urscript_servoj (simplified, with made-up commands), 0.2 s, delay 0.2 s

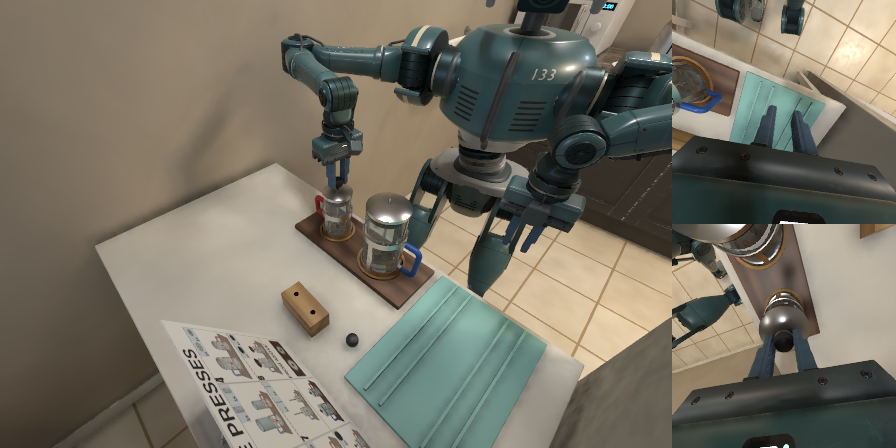R joints 96 68 -93 127 -87 90 -12, 356 -264 987, 0 0 -100, 94 -33 0, 25. L joints 126 38 -124 126 -71 67 -107, 348 141 1000, -1 0 -100, 4 100 0, 22. Torso joints 405. Base. Camera 873 79 1424, -60 -41 -68, -56 83 0
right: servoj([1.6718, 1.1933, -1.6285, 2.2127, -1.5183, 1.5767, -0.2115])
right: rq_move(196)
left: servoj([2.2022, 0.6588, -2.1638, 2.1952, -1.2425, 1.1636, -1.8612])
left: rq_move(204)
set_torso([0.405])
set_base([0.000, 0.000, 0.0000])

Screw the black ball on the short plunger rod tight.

right: servoj([1.6475, 1.1949, -1.6129, 2.2131, -1.5298, 1.5752, 0.7748])
right: rq_move(214)
left: servoj([2.1994, 0.6572, -2.1655, 2.1947, -1.2452, 1.1616, -1.8601])
set_torso([0.406])
